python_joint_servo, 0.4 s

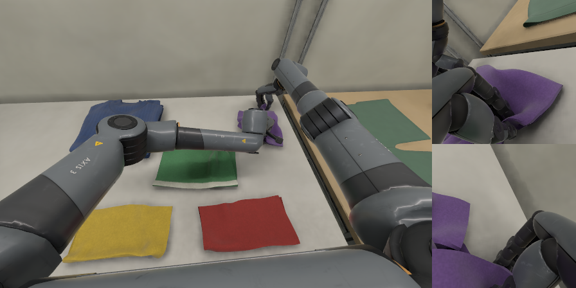R joints 68 28 -31 20 75 -61 -49, 759 -291 838, -4 -4 -100, 76 65 -6, 18, tips 16 14 123, 24 49 124, 6 48 125, -13 48 121. L joints 77 10 -90 77 36 -47 69, 557 -244 843, 9 -7 -99, -77 62 -12, 5, tips 17 -38 125, 24 -58 126, 6 -60 125, -13 -48 121. Torso joints 619. Base. Head -5 52. Camera 122 -5 1367, 61 -5 -79, -9 -100 0
right.servo_j([1.192, 0.485, -0.548, 0.356, 1.307, -1.073, -0.854])
right.gripper.move(0.018)
right.move_thumb(0.016, 0.014, 0.123)
right.move_index(0.024, 0.049, 0.124)
right.move_middle(0.006, 0.048, 0.125)
right.move_ring(-0.013, 0.048, 0.121)
left.servo_j([1.338, 0.169, -1.569, 1.350, 0.620, -0.824, 1.202])
left.gripper.move(0.005)
left.move_thumb(0.017, -0.038, 0.125)
left.move_index(0.024, -0.058, 0.126)
left.move_middle(0.006, -0.060, 0.125)
left.move_ring(-0.013, -0.048, 0.121)
torso.move(0.619)
base.move(0.000, 0.000, 0.000)
head.move(-0.086, 0.908)

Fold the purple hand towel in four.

right.servo_j([1.190, 0.486, -0.549, 0.354, 1.311, -1.073, -0.855])
right.gripper.move(0.000)
right.move_thumb(0.022, 0.065, 0.105)
right.move_index(0.022, 0.026, 0.112)
right.move_middle(0.006, 0.035, 0.117)
right.move_ring(-0.012, 0.048, 0.121)
left.servo_j([1.337, 0.161, -1.573, 1.335, 0.634, -0.819, 1.192])
left.gripper.move(0.000)
left.move_thumb(0.023, -0.080, 0.099)
left.move_index(0.022, -0.029, 0.112)
left.move_middle(0.006, -0.045, 0.118)
left.move_ring(-0.013, -0.049, 0.121)
